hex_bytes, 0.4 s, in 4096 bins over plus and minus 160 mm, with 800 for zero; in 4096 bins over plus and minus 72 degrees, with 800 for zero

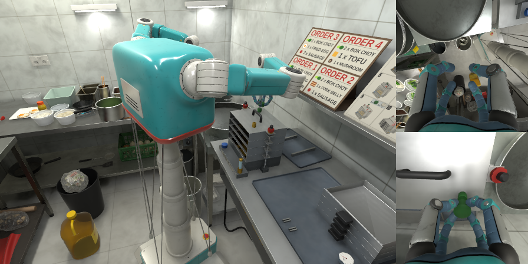R 319 474 1063, 1 100 0, 49 0 87, 24, tips 0 -17 123, 18 0 122, 0 20 123, -19 0 123. L -40 425 1316, 0 100 0, 75 0 -66, 40, tips 0 26 123, 26 0 123, 0 -27 123, -27 0 123. Base. Camera 746, -1 52 86, 100 2 0

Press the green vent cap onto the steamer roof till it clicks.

8477C982F800800800EC5800800800800800800800800800800800800800800800800800800AFB800800800800800800800800800800800800800800800
